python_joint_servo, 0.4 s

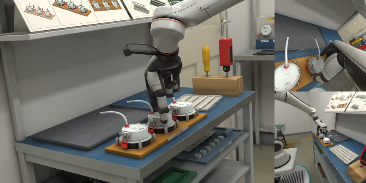R joints -36 -2 115 -58 72 68, 523 193 64, -4 2 -100, 82 -57 -4, 60, tips 21 11 176, 21 123 178, 9 62 105, -14 57 94, -31 56 84. Torso joints 288. Base. Camera -223 966 372, 72 -66 -22, -69 -72 -9
arm.servo_j([-0.629, -0.043, 2.002, -1.017, 1.256, 1.187])
arm.gripper.move(0.060)
arm.move_thumb(0.021, 0.011, 0.176)
arm.move_index(0.021, 0.123, 0.178)
arm.move_middle(0.009, 0.062, 0.105)
arm.move_ring(-0.014, 0.057, 0.094)
arm.move_little(-0.031, 0.056, 0.084)
torso.move(0.288)
base.move(0.000, 0.000, 0.000)

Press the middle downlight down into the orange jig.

arm.servo_j([-0.629, -0.068, 1.956, -1.016, 1.320, 1.109])
arm.gripper.move(0.063)
arm.move_thumb(0.021, 0.009, 0.176)
arm.move_index(0.021, 0.124, 0.178)
arm.move_little(-0.030, 0.055, 0.084)
